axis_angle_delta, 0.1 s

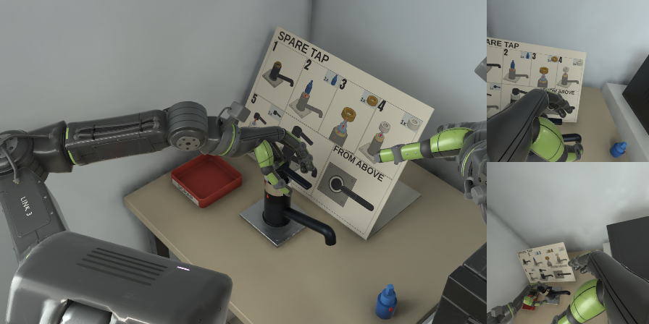R 456 65 492, -17 82 -55, 97 5 -22, 96, tips 15 -12 123, 21 106 124, 4 106 125, -13 107 122, -28 104 102. L 475 317 223, 30 -65 -70, -91 -42 0, 53, tips 15 -13 124, 24 -81 126, 7 -81 125, -10 -41 66, -21 -39 60. Base. Camera -17 -296 983, 39 62 -68, 84 -54 -1

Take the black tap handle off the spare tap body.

right position: 0.0 0.0 0.0; rotation: -0.94 -0.31 -0.17 0.1
left position: 0.3 3.8 -0.6; rotation: 0.24 0.29 0.93 5.8; gripper: 5.3; thumb: 0.0 0.0 0.0; index: 0.0 0.0 0.0; middle: 0.0 0.0 0.0; ring: 0.0 0.0 0.0; little: 0.0 0.0 0.1
base: 0.0 0.0 0.0
